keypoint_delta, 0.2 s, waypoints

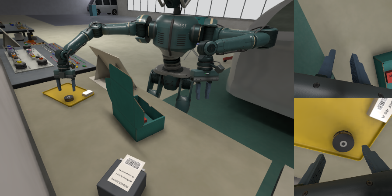R -491 475 890, 0 98 -20, 100 1 2, 76. L 261 351 622, 4 97 -23, -99 2 -12, 32. Base. Camera 554, 2 51 86, 100 -3 0

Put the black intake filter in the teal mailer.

R502529497504501500495501501 L500500500 B500500500
